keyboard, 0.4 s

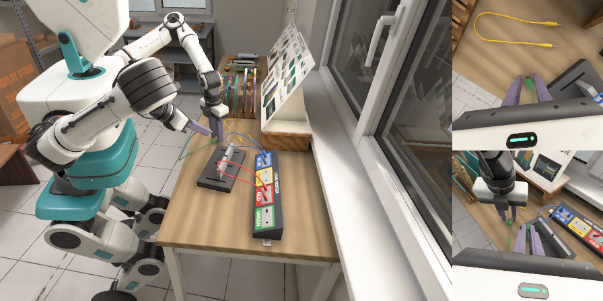R -77 527 804, 62 67 41, 55 0 -84, 9. L -40 635 924, 6 100 5, 62 0 -78, 33. Base. Camera 657, 0 61 79, 100 0 0

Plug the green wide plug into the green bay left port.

R> x8 L> f3 q1
